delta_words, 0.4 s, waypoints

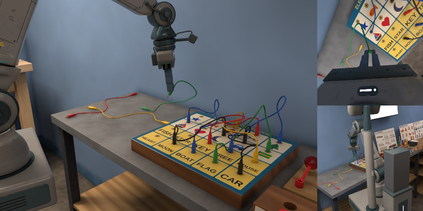R 37 243 846, 13 99 -1, -9 0 -100, 10. Base. Camera 1222, 0 34 94, 100 0 0

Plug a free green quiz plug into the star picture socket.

R right 92 down 12 away 30 tipnear 4 cw 13 tipright 16 close 10 B500500500
